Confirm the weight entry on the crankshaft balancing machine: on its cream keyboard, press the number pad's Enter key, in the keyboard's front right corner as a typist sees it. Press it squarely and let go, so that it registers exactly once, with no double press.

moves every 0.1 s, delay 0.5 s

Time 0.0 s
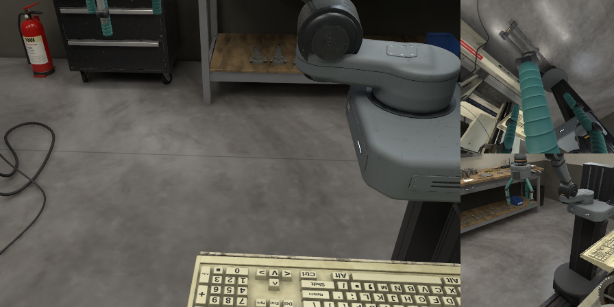C536 R448571453500600501507499600128e505510445

hold
R504503493
R510507482
R517510470
R522514461
R524517458
R524518458
R524519459
R524521458
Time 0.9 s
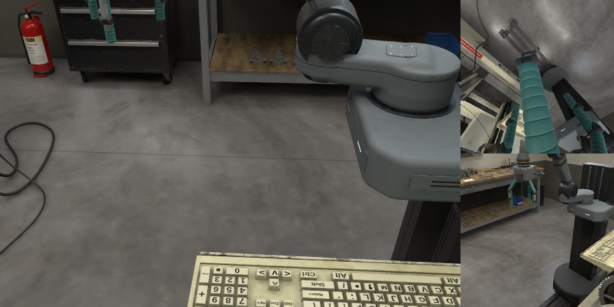C536 R452574446500600501507499600128e510506441

R524522459
R523523459
R522524461499499499500
R522526461
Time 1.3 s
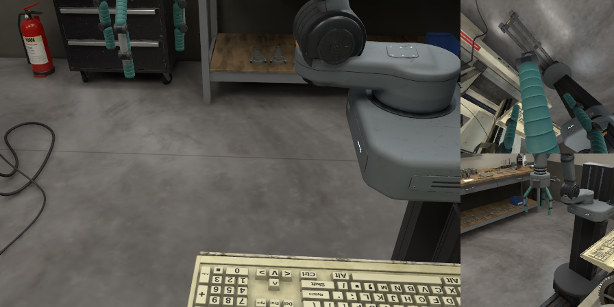C536 R462582427499600501507499600128e521502433

R522528463
R521530464500500500500
R520532465
R519534466
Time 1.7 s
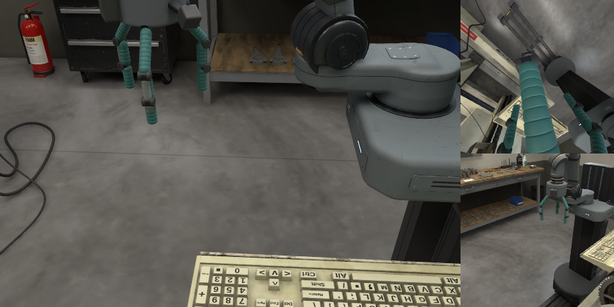C536 R472592409500600501506499600128e526501425

R517535470
R514534475
R511530481
R508524486
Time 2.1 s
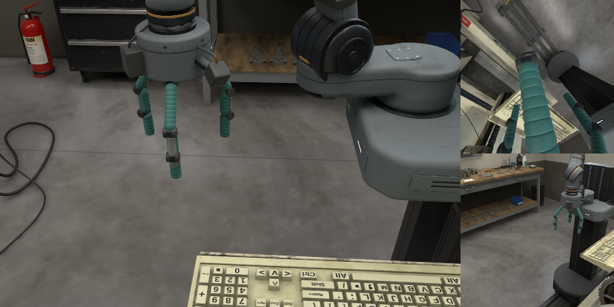C536 R482606393500600501506499600128e526501416

R505515492
R501505497
hold
hold
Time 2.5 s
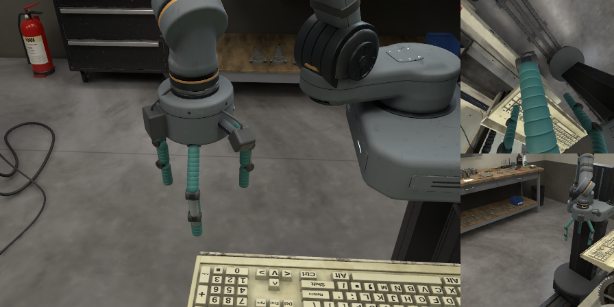C536 R488621381500600501506499600128e521504404

R500502500
R499513498
R498523496
R498521497
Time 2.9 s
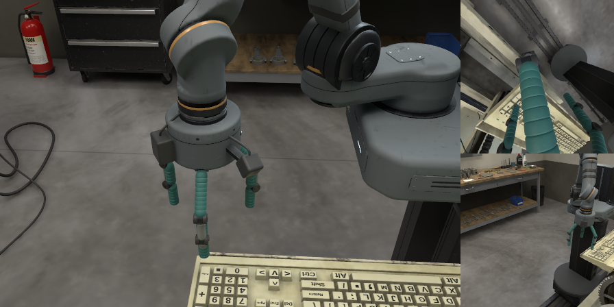C536 R489625379500600500506500600128e519505401

R499513499
R501510500
R501509501
R500499500
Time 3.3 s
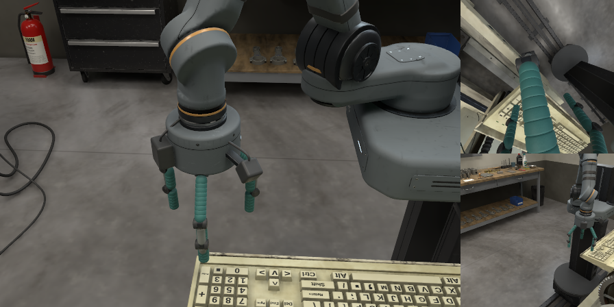C536 R489630378500600500506500600128e515508398

R500491501
R500491500
hold
hold
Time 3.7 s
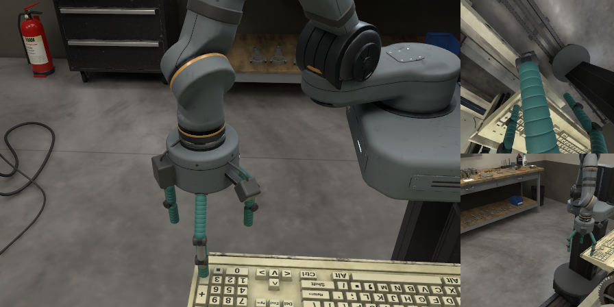C536 R489635378500600499506501600128e512510396

hold
R499488501
R500474502
R501463505
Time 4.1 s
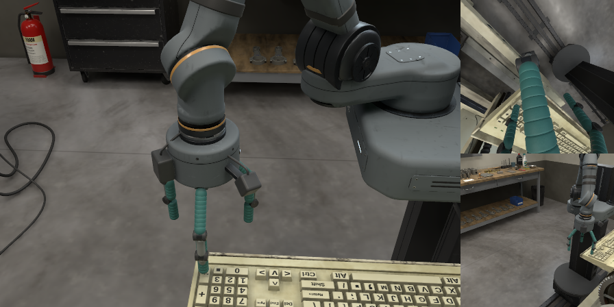C536 R489632378500600500506500600128e514508397

R501457509
R501456514
R501459518
R501469518
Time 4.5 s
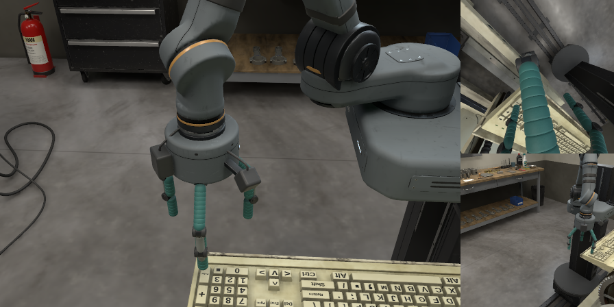C536 R489627378500600500506500600128e518506400

R501480514
R500490507
hold
R500500500
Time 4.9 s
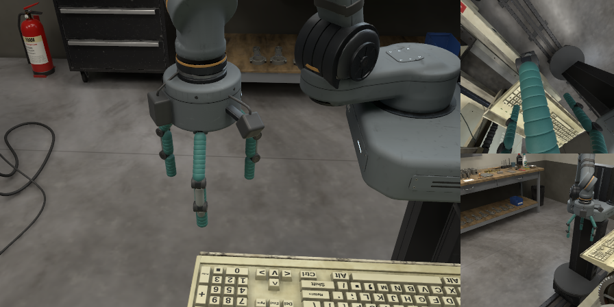C536 R489608384499600500506500600128e530501412

hold
hold
hold
hold
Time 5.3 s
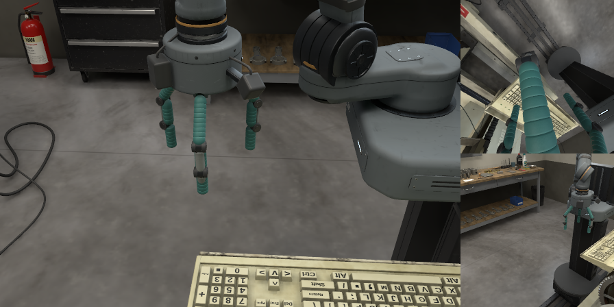C536 R489602388500600500506500600128e533500416

hold
hold
hold
hold
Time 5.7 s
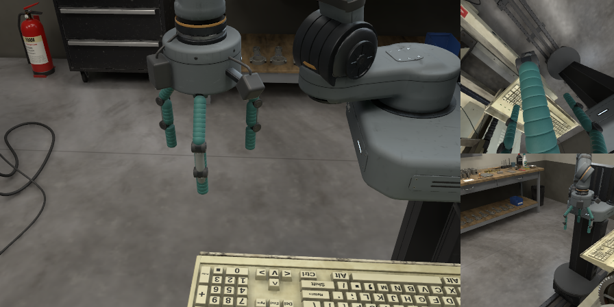C536 R489602388500600500506500600128e533500416

hold
hold
hold
hold
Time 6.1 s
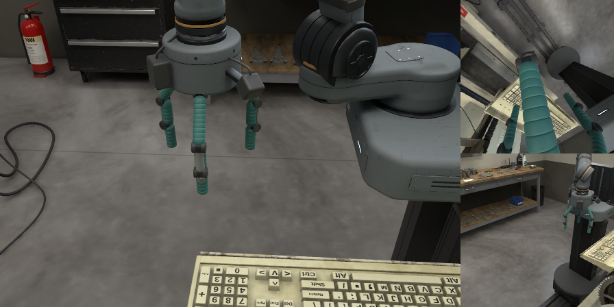C536 R489602388500600500506500600128e533500416

done
